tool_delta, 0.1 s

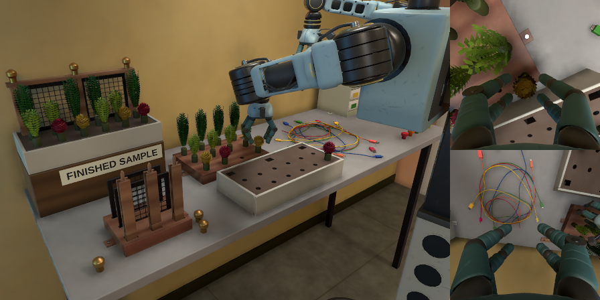R 309 250 1306, 0 100 0, -69 0 -73, 39, tips 19 -28 131, 19 27 131, -19 27 131, -19 -27 131. L 117 464 1122, 0 100 0, 99 0 11, 41, tips 19 29 131, 19 -29 131, -19 -28 131, -19 29 131. Base. Camera 552, 0 41 91, 100 0 0

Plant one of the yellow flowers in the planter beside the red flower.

R500500500500500500501t500500500i500500500m500500500r500500500 L500500507500500500501t500501500i500500500m500500500r500500500 B500500500
